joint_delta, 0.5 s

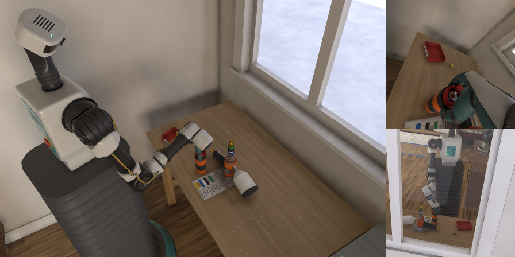R joints 11 1 93 28 -78 -47, 473 -158 129, 0 1 -100, 68 73 0, 55, tips 16 11 124, 22 81 125, 3 82 126, -13 74 122, -28 76 109. Torso joints 454. Base. Camera -225 -914 1213, 49 56 -66, 72 -69 -5

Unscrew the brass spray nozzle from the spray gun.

R506495564481442548531t499485500i499517500m500515500r500523500l500519497 B500500500
